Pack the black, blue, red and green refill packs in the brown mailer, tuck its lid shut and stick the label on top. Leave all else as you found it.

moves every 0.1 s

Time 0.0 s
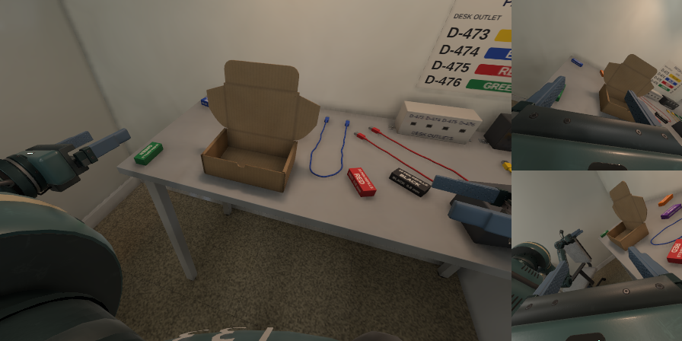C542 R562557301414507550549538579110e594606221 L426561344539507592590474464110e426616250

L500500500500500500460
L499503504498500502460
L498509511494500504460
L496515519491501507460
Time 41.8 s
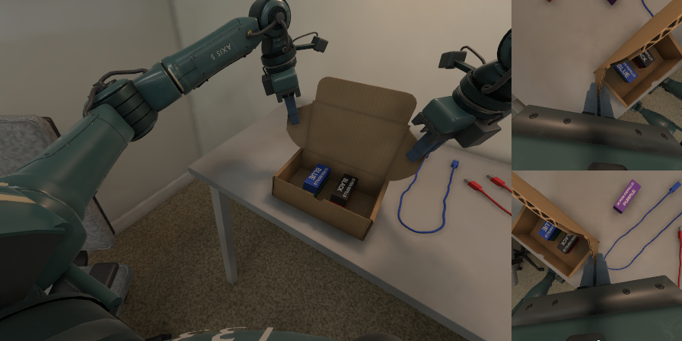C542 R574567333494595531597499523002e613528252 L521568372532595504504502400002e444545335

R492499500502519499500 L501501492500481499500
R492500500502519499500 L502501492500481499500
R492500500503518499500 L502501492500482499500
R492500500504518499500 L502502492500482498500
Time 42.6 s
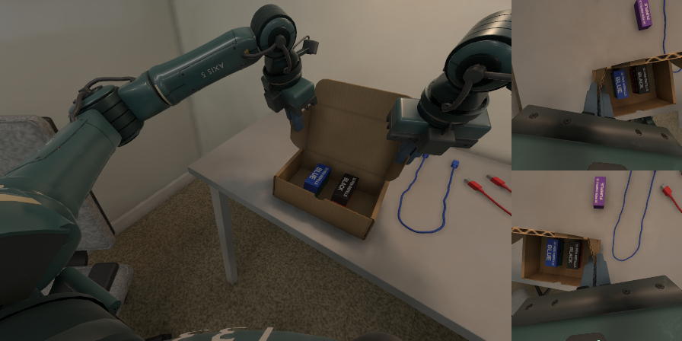C542 R569568332515592537595497468002e608524256 L522569366532591526557504418002e438548334

R491502502508517497500 L503504492502483495500
R492503502509516497500 L504505492503484493500
R492504501510515496500 L503506492504486492500
R492505501511514495500e489494508 L503507492505487491500
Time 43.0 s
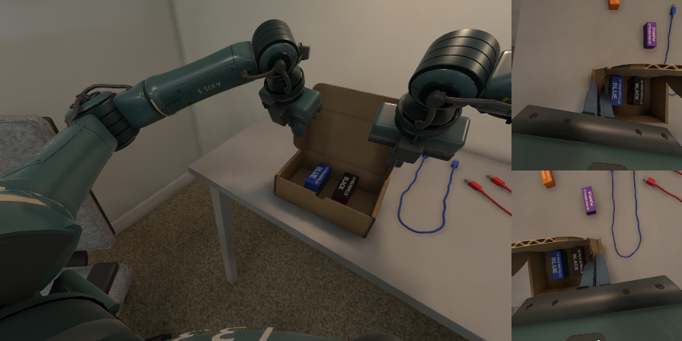C542 R566569333528587541583499445002e605523259 L523570364532585541576502435002e436550334

R492506501513511494500 L503508492506489489500
R493508500514509493500 L503510493507491488500
R494510499515505491500 L502512494509495488500
R495512499515501489500 L501513495511500489500
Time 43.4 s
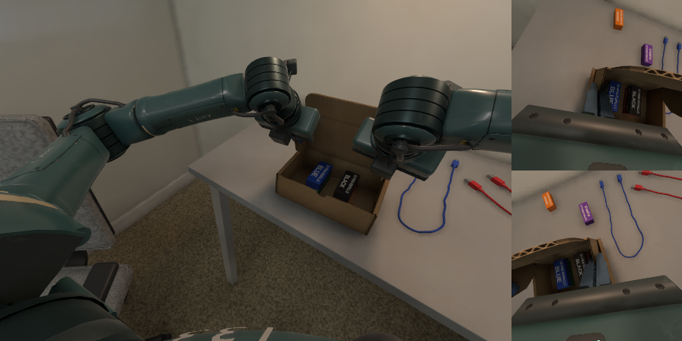C542 R564572332543574552574505433002e601522262 L523573361538572558585497448002e430555332

R497512499513497487500 L500514496512504491500
R498512499510494487500 L500513497511507493500
R499510500507494489500 L500511498509508496500
R499507500504495492500 L501509498505507498500
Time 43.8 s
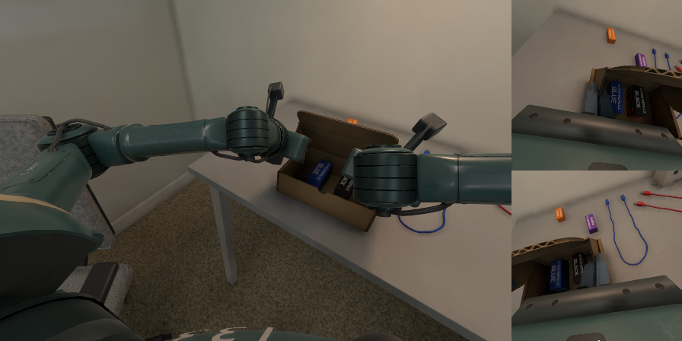C542 R563576331550557565578503437002e600523264 L522577361547556569583499444002e422561328

R499504501501497495500 L502506497501505499500
hold
hold
L503504498497503500528
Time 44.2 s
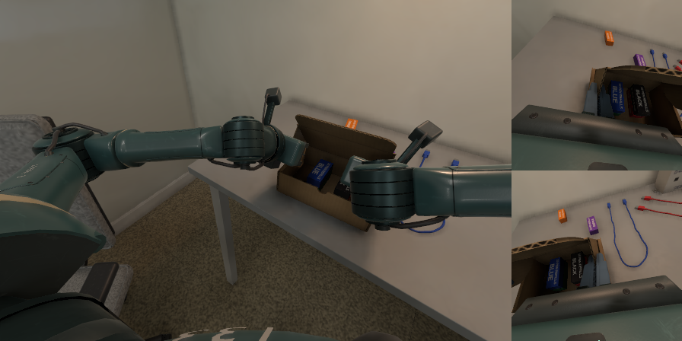C542 R563577330551553568579501439002e599524265 L521578361549551570581501442002e421562327

hold
hold
hold
hold
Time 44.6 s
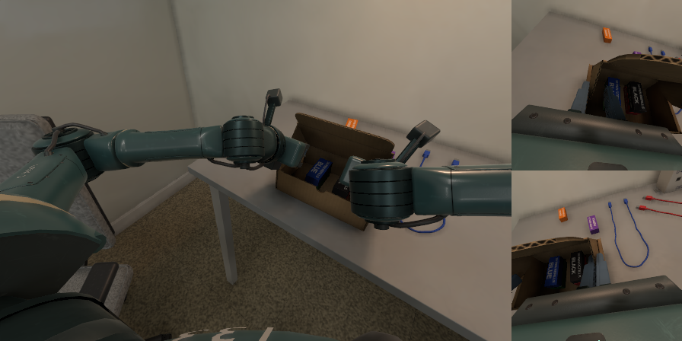C542 R563577331550554568580500440002e599524265 L522579360551553568580500440030e420562327

hold
hold
hold
L495490492
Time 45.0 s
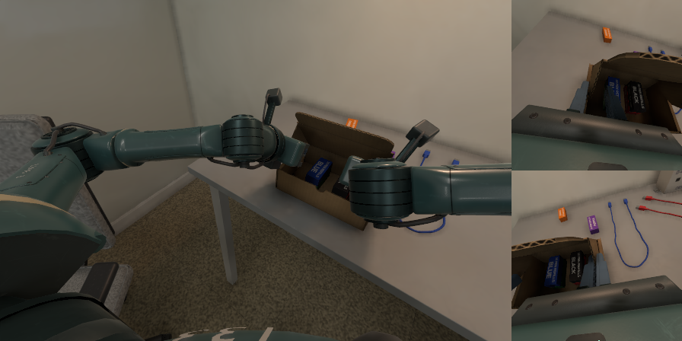C542 R563577331551554567580500440002e599524265 L522579361551553568580500440030e420562327

L489479484
L487469477500502501500
L488464474499505503500
L492462474498507504500
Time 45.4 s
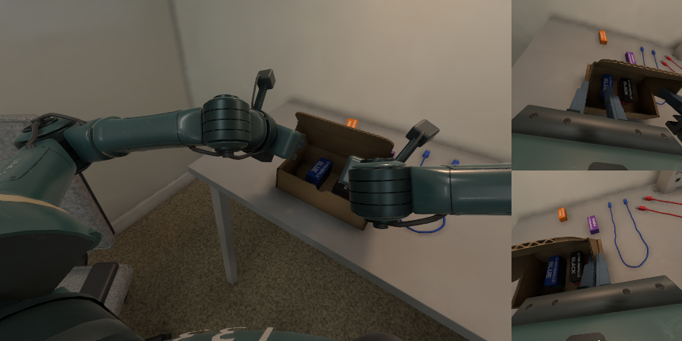C542 R563577331551554567580500440002e599524265 L517567351552554565578500437030e417556326

L497463477497508504500
L504467482496511505500
L510471487496513506500e511480507
L515475492496514507500e516480508
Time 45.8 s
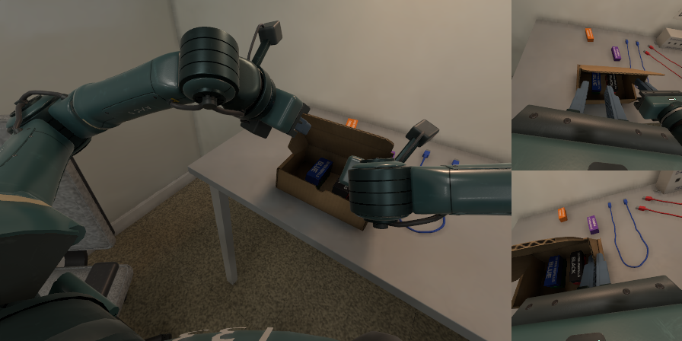C542 R563577331551554567580500440002e599524265 L518552343557562554567502426030e420548329

Re498499501 L520478495495515507500e521485509
L522483499494515507500
L523489503495515506500
L523497507496512505500
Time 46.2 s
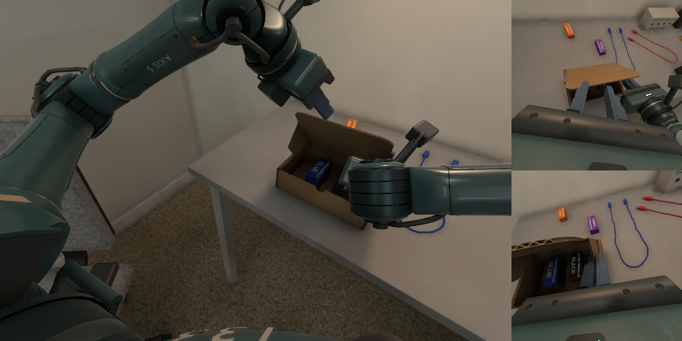C542 R563578331551554567580500440002e599523265 L526545342560570538551502414030e430542332

L522505511497510504500
L521511514498508503500
L519515515498506502500
L512515509499504502500
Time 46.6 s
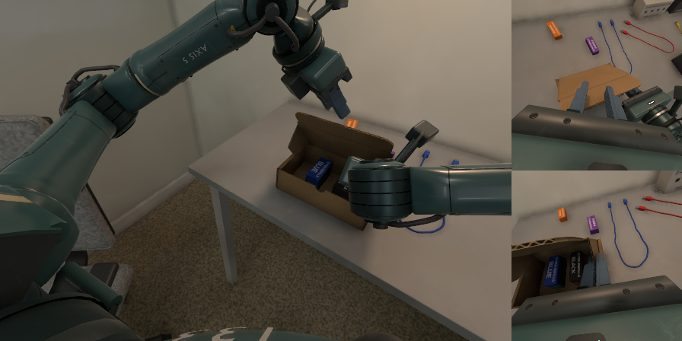C542 R563578331551554567580500440002e599523265 L536549348560576525538500407030e438544334

L504514501499502501500
L496513492
L492515487
L493516485
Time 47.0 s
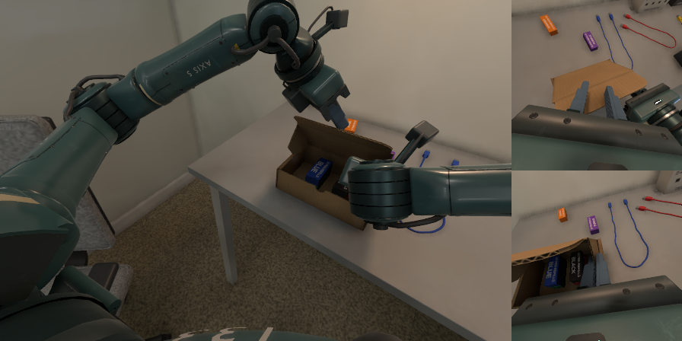C542 R563578331551553568580500440002e599523265 L536554346560576523536500407030e436547334

L497518485
L501517482
L504515480
L506513479
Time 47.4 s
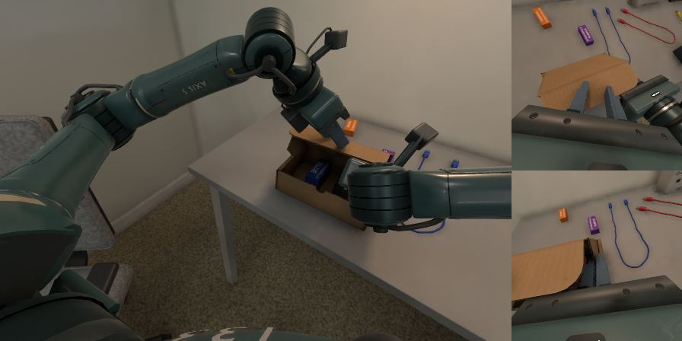C542 R563578331551552568580500440002e599524265 L536559339561575524536500407030e435549334

L506514481
L503514488
L500512497
L497509503
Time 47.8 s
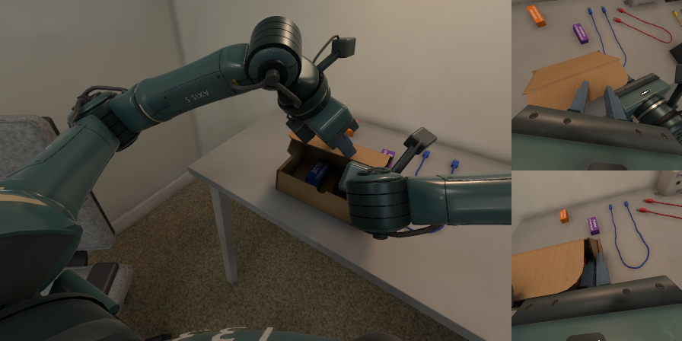C542 R563579331551550569581500441002e598524265 L538560335562575524537500407030e437550334

L495506510
L493504516
L492502519
L495499515
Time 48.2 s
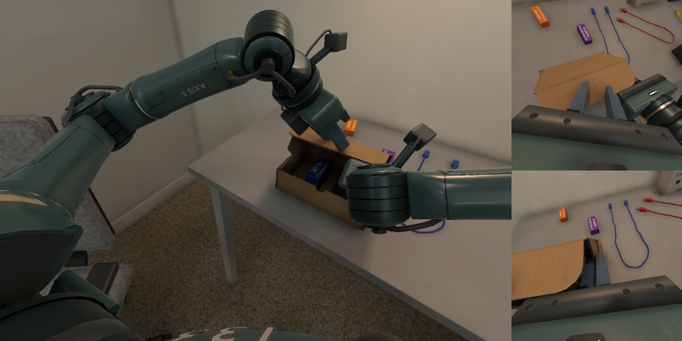C542 R563578331551552568580499440002e598524265 L536560339561576523536499407030e435550333

L496497513
L498498508
hold
hold
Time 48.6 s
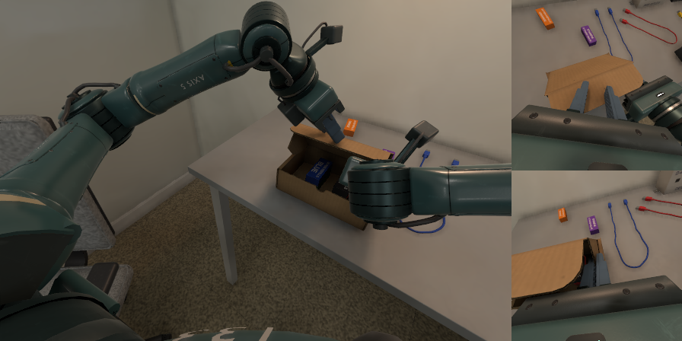C542 R563578331551553567580500440002e599523265 L535558343561576523536499407030e434549333

hold
R500500500500500500514
hold
hold
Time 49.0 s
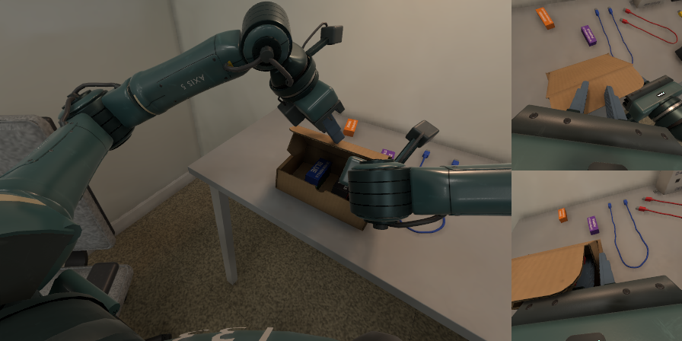C542 R563577331551553568580500440015e599523265 L535558343560576523536500407030e434549333

hold
hold
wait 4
R500501500
hold
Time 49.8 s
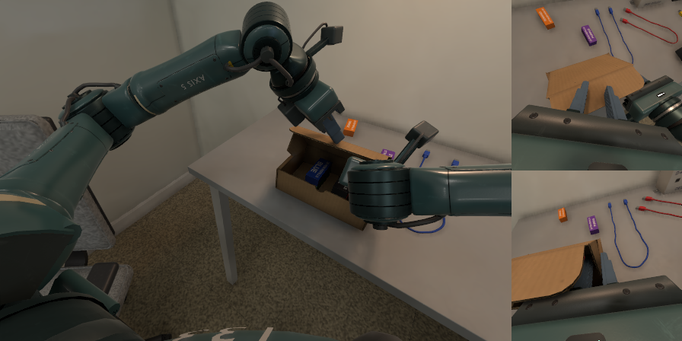C542 R563578331551553568580500440016e599523265 L535558343560576523536500407030e434549333

hold
hold
R496492493
R491484486
R490481484
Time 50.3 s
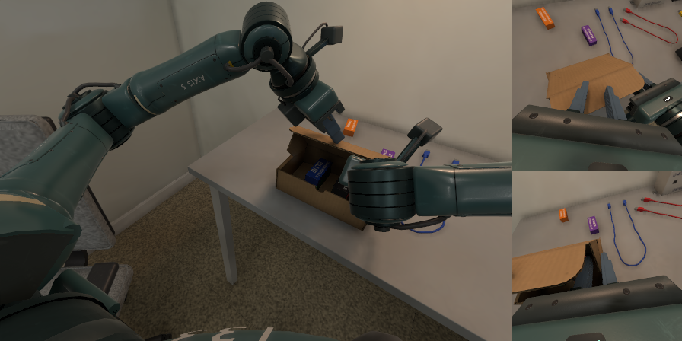C542 R561574328551553568580500440016e598522264 L535558343560576523536500407030e434549333

R493485486
R502490487
R512496487
R519498488500499500500
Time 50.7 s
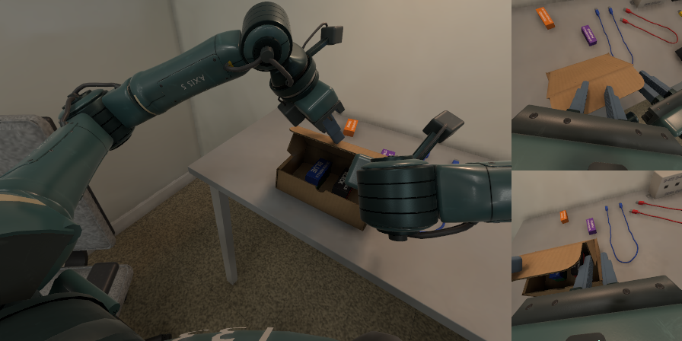C542 R562570322551553568580500440016e601519261 L535558343560576523536500407030e434549333

R521498492499497500500e520495478
R520496502498493499500
R516494513497490499500
R515492523495486500500
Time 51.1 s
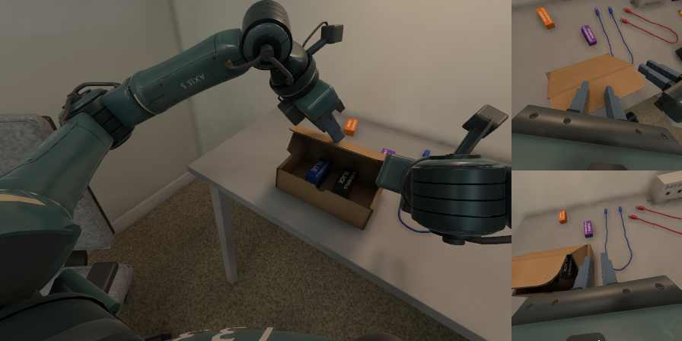C542 R570568322545555571585498448016e609517252 L535558343560576523536500407030e434549333

R513492527494483500500
R510493528494481500500
R505496526495481499500e507500489
R499499524495482499500
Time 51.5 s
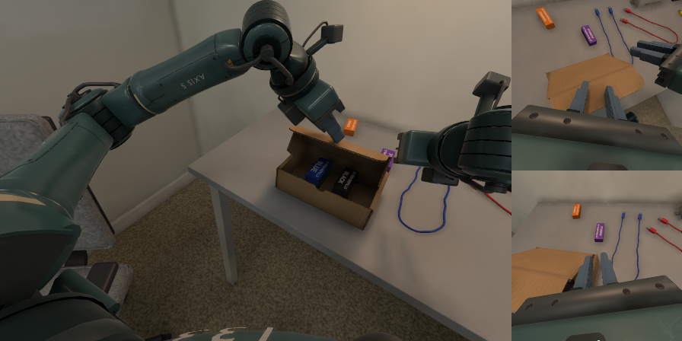C542 R574565333528560575595495469016e615518244 L535558343560576523536500407030e434549333

R495501523494482500500
R491503522494481500500
R488504520494481500500
R487505519494481499500
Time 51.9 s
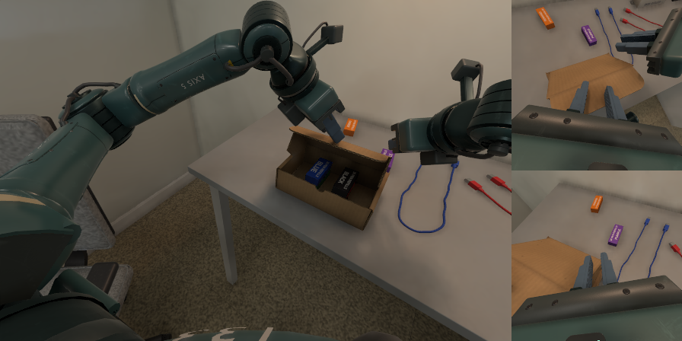C542 R571566344505568574600493500016e614519246 L535558343560576523536500407030e434549333

R487505519494482499500 L499501500
R487505519494482500500 L498504497
R487506518494481500500 L497507494
R488506518494481499500 L496509493
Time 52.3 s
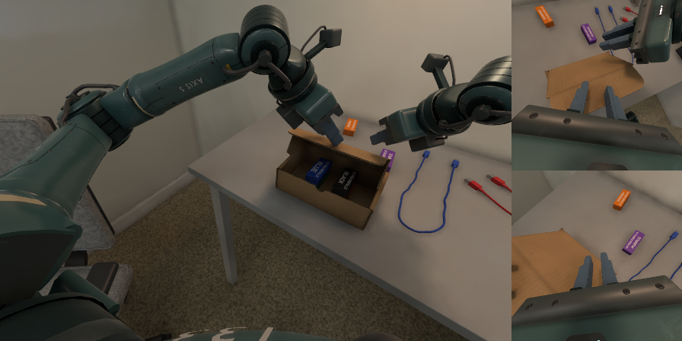C542 R565568352486574566596494528016e611522252 L534560342560576523536500407030e433549333

R488505518494481499500 L496510493
R488505518494481500500 L497510493
R488505517495482500500 L497510493
R488506516495482499500 L498509492
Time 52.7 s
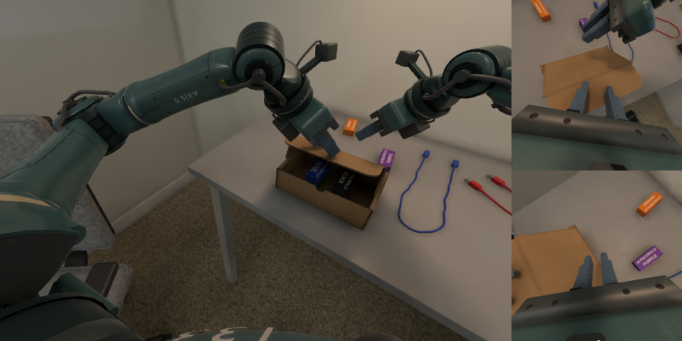C542 R560570360469579553585497553016e604529261 L532564339560576523536500407030e431551332

R489506513495484499500 L498508493
R490510507497488500500 L499506495
R491514500498492500500
R491518494
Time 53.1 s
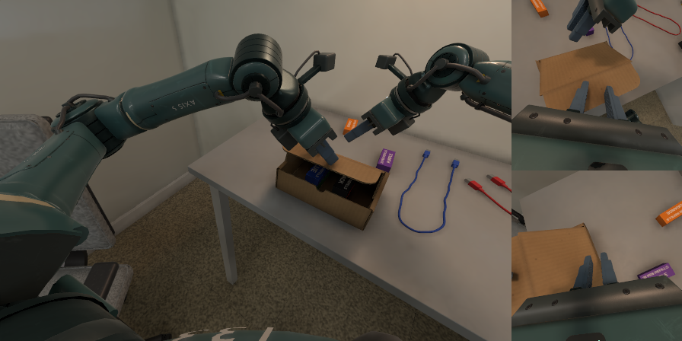C542 R556574363461582542573500568016e597534268 L532566337560576523536500407030e430552332

R491519490500499500500 L500499500
R494516491 L498491498
R496512494 L497484496501498500500
R498506497 L496486494502495498500
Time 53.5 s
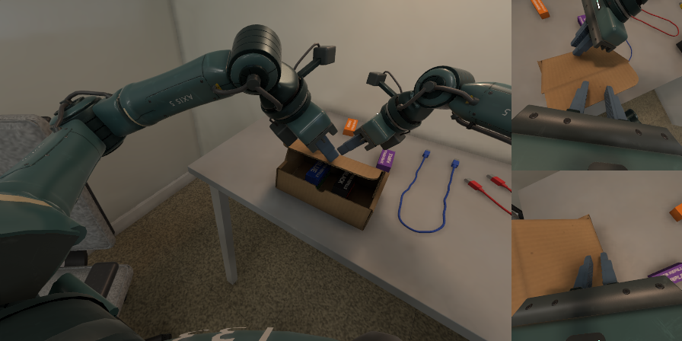C542 R553580360460582542573500568015e600536267 L531562336560576524537500407030e431551332

L496492494502492497500e497493500
L495497494503488495500
R499504499 L495498492504484494500
L494499491505483494500
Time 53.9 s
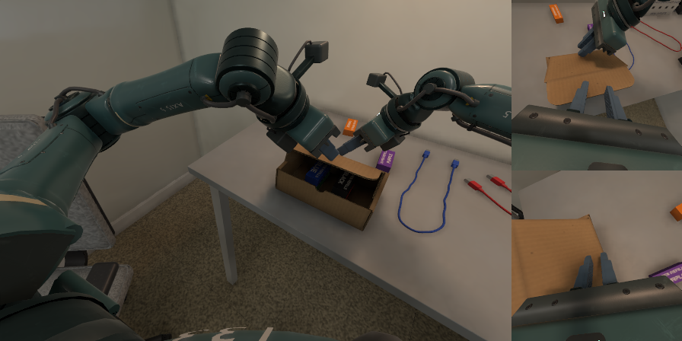C542 R553580360460581542573500568015e600536267 L529560333560571538553501415030e430549332

L494499491505483494500
L493499491505483494500
L493499491504483494500
L494500492504485495500
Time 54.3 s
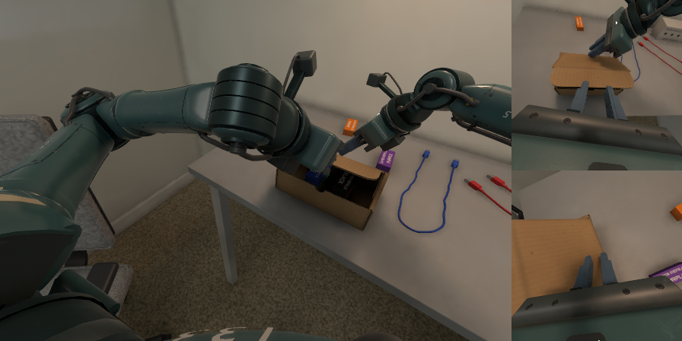C542 R553580360460581542573500568015e600536267 L526560329554562557572501431030e436549334

L496502494503488496500
L497507497502493498500
L498511498501497499500
L499509499
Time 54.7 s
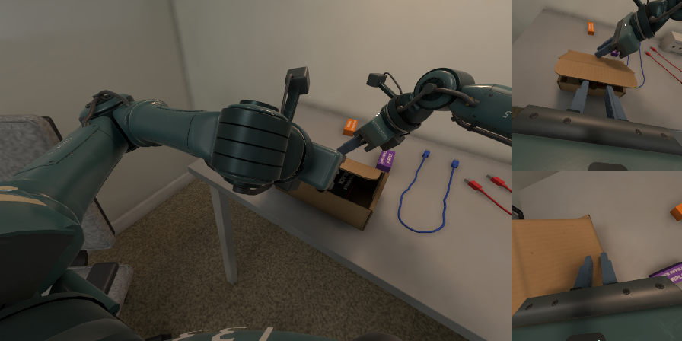C542 R553581360460581542573500568015e600536267 L525562327549557566580500440030e441551334

hold
hold
hold
L506503506500499500500
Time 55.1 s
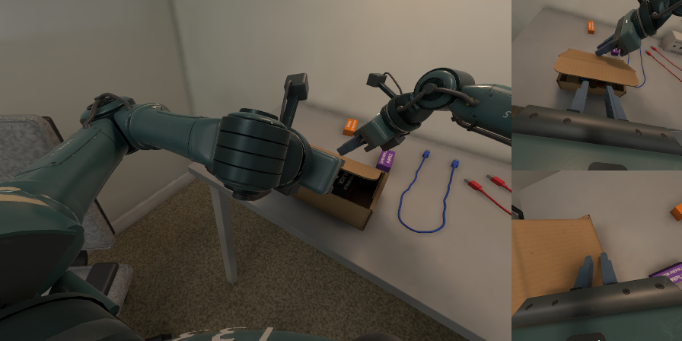C542 R553581360460581542573500568015e600536267 L525563327549557566580500440030e441552334

L510507512500498500500
L510509512499498500500
L506509509
L503511504500500500500
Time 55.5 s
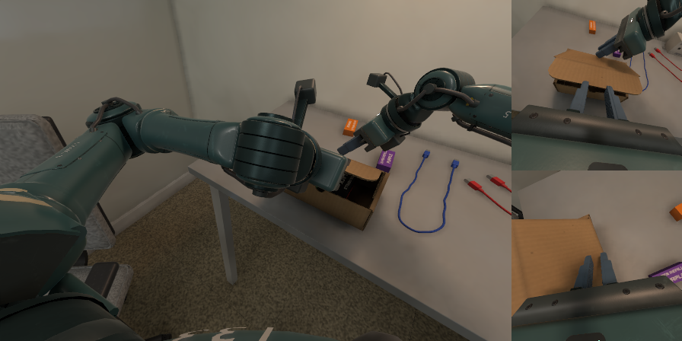C542 R553580360461581543573500568015e600536267 L528567331547558567582500442031e442554334

L502514503
L502516503
L503516504
L504516505
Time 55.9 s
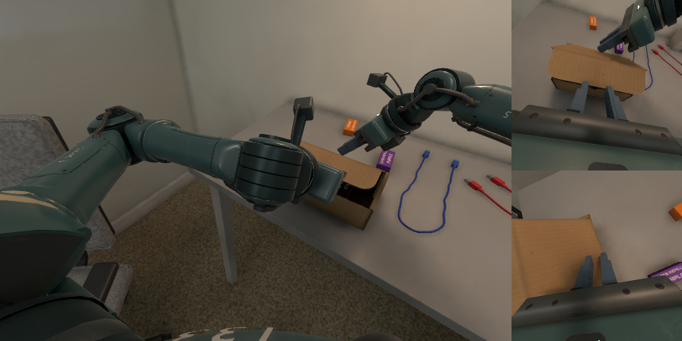C542 R553581360461581543573499568015e600536267 L529573331547557567582500442031e441557334

L505515506
L506513508
L507512509e498502499
L508511510
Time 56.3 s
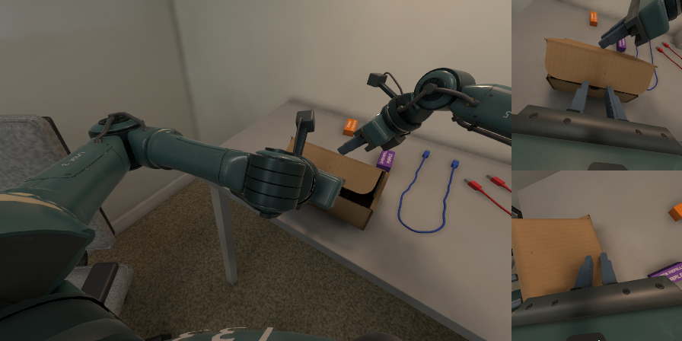C542 R553581360461581543573499568015e600536267 L530578334547558567582500442031e441559333

L508510511
L508508511
L507506510
L505504507
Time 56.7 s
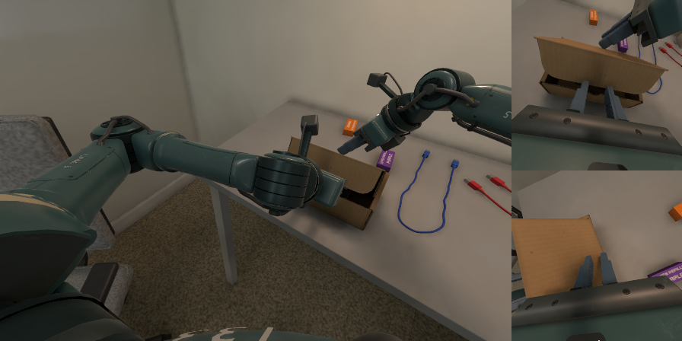C542 R553581360461581543573499568015e600536267 L533582338547558567582500442030e441561333

hold
hold
L501500501
L501500502
R498504498 L503500505
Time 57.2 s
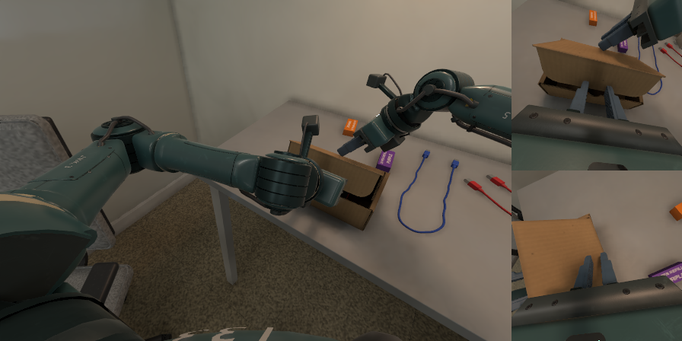C542 R553581360461582543573500568015e600536267 L533582338547557567582500442030e441561333

R497505498 L505501507500501500500
R497506497 L504503506
R496507497 L502505504
R496508496 L501506502
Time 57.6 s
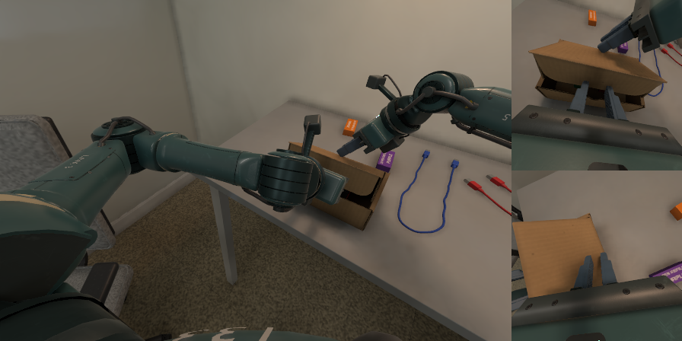C542 R553582360461581543573499568015e600537266 L535583340548557567581501442030e441561332

R496508496 L501506501
R496508496 L500505501
R497508496 L500504502
R498509497
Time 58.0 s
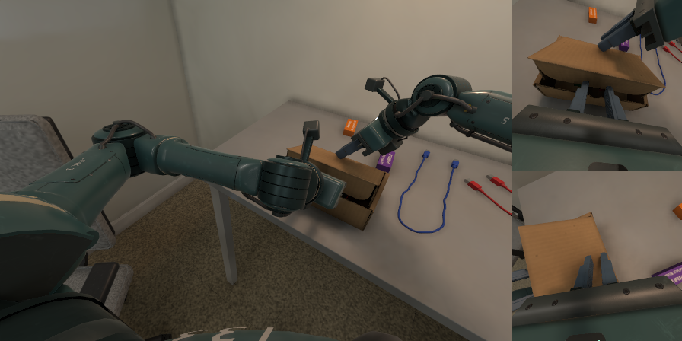C542 R552582359461581543573499568015e601537266 L534585340548558567581501442030e440563332

R497510497 L501501502
hold
hold
hold
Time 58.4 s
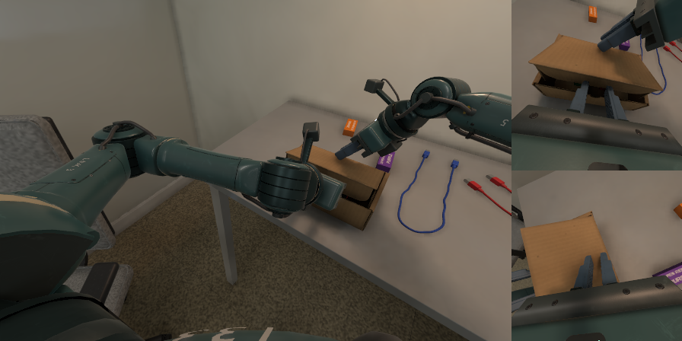C542 R552583359460581543573499568015e601537266 L534586340547558566581501442030e440563332

L496496495500501499500
L491492489499501500500
L492487490498502502500
L497482495496504503500
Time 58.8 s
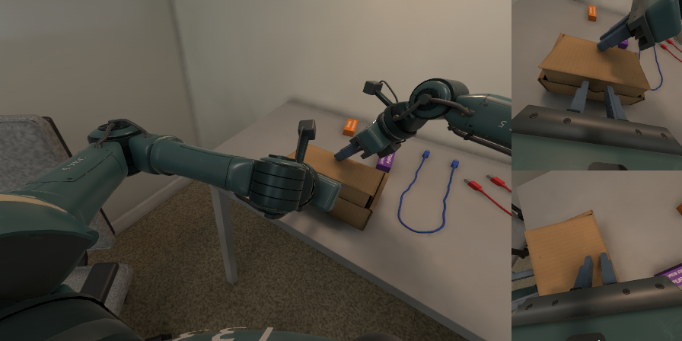C542 R551584358460581542573500568015e601537266 L532582336548559565580500440030e439561332

L500479500495505504500
L502479503495505505500
L506485510496504504500e502484503
L510492517
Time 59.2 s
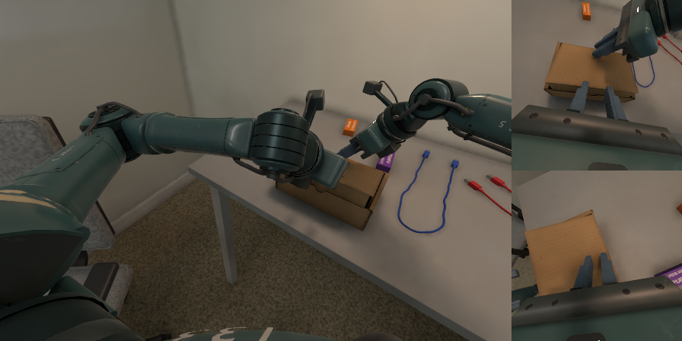C542 R551584358460581542573500568015e601537266 L533574337548566557576500435030e439555334

L512498523
L513501525
L509505517
L503509507
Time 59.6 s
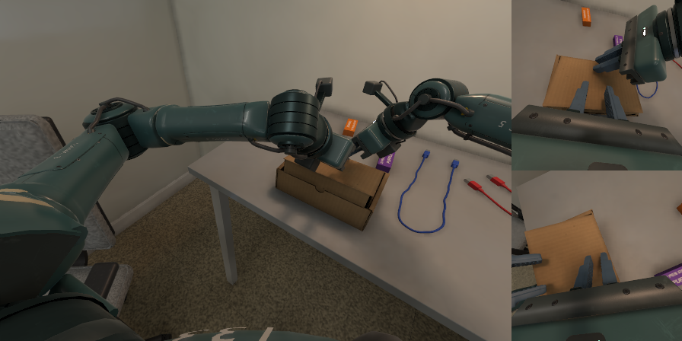C542 R551584358460582542573500568015e601537266 L538574347548567556576500435030e441554334

L499514499
R500502499 L499517496
R501495501 L499518494
R504488503 L500517495
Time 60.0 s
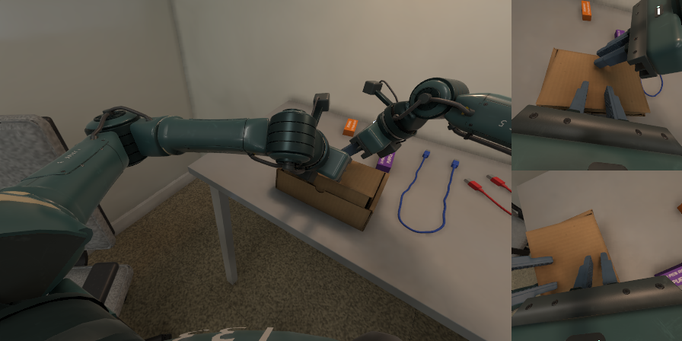C542 R551583358460582542573500569016e601537266 L537581345549567557576500435030e440558333

R506485500 L500516495499500500500
R508488495 L501515496
R512492487 L501512497
R515495479 L501511498
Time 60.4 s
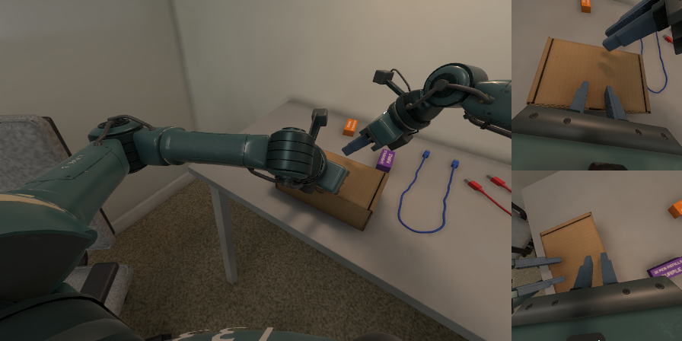C542 R555578356461582542573500569016e604535263 L538586344549567556576500435030e440561332

R519496473 L501507499
R520496471 L501503500
R517497476e519494476 L500494501499501501500e500492502
R512498482 L499483502499502501500e499487503
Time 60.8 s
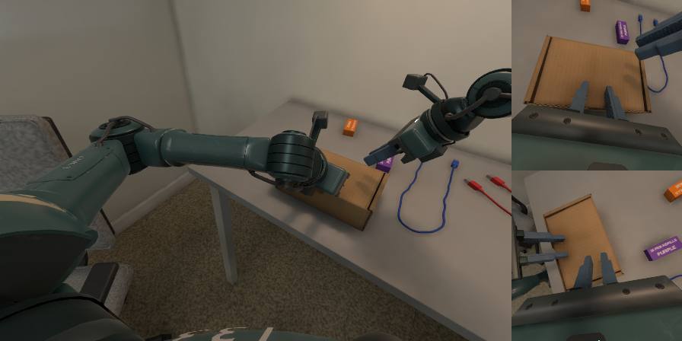C542 R563576344461582542573500568016e613533253 L538586344549567556575500434030e440560333

R506498490 L498479505500505500500e491487502
L496485507500509499500
L494491512500513499500
L492493514500517500500
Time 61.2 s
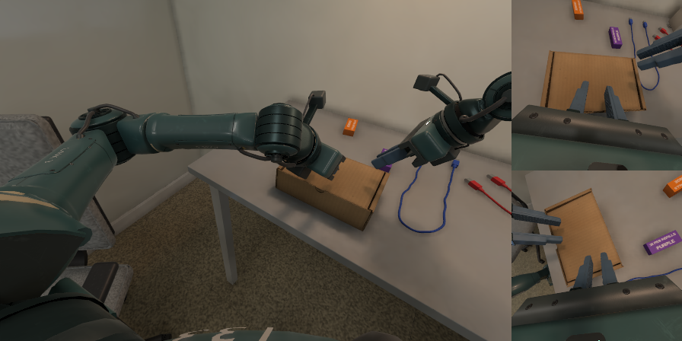C542 R564576342460582542573500569016e615532250 L536579347556567549566500425030e433556332

L492493516500519500500
L491493516500520500500
L491493516500520500500
L491493516500519499500
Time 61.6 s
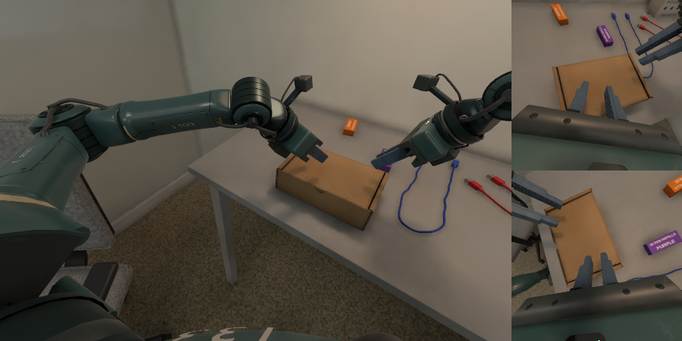C542 R564576342460582542573500569016e615532250 L532576354567567531542500409030e423553329

L490493516500519499500
L490494515500519500500
L490493515500520500500
L490493515500520500500
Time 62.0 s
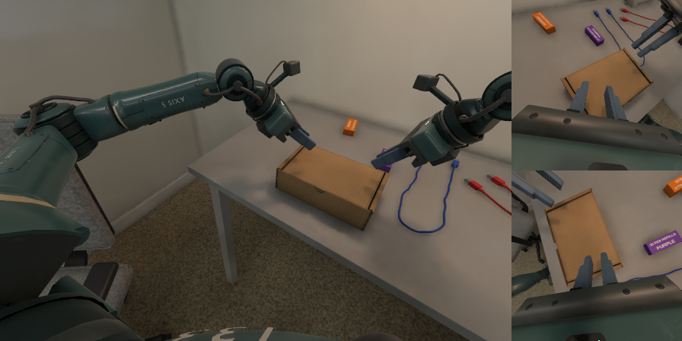C542 R564576342460582542573500569016e615532250 L528573360573567511515500401030e420552328

L490494515501519500500
L491494513501518499500
L493495510500515499500
L495497507500510500500
